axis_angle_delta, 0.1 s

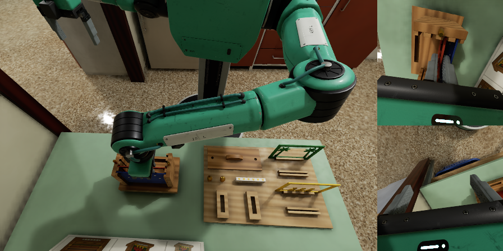R 345 -388 336, 0 0 -100, 0 100 0, 110. L 625 -82 133, 0 0 -100, 98 21 0, 10. Base. Camera 768 82 656, -51 -15 -85, -25 97 -2

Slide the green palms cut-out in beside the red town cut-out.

right position: 0.0 0.0 0.0
left position: -0.2 0.4 3.1; rotation: -0.77 -0.60 0.22 0.1
base: 0.0 0.0 0.0
